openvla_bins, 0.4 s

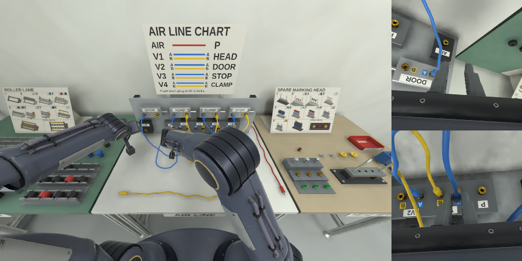R -99 27 730, 0 -1 100, -100 0 0, 14. L -302 6 616, -20 7 98, -92 32 -21, 25. Base. Camera 626, 0 -74 -67

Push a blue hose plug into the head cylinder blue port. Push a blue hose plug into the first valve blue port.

128 129 163 128 128 128 0 128 128 128 128 128 128 58 128 128 128
